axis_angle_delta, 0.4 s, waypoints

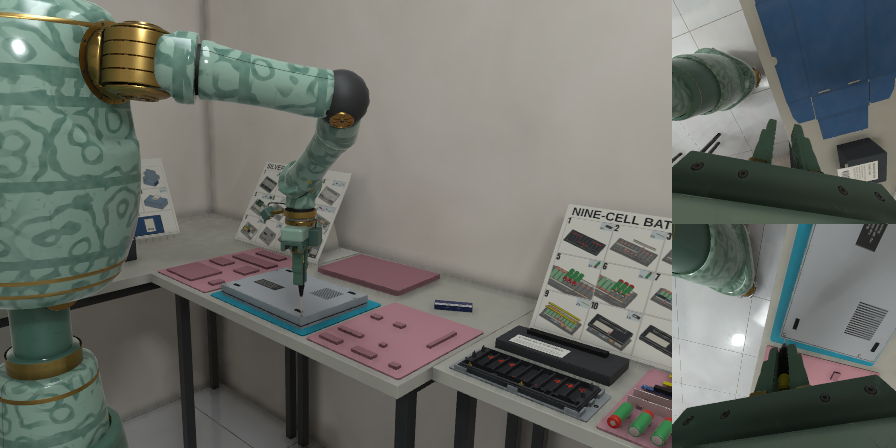R 389 -314 118, 0 1 -100, 99 16 0, 12. L 264 387 199, 1 0 -100, 76 64 1, 22. Base. Camera -633 -884 506, 88 42 -22, 43 -90 1

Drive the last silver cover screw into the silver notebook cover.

right position: -0.2 -0.1 0.3; rotation: 0.00 0.00 1.00 37.1; gripper: 0.0
left position: 0.0 0.0 0.0
base: 0.0 0.0 0.0
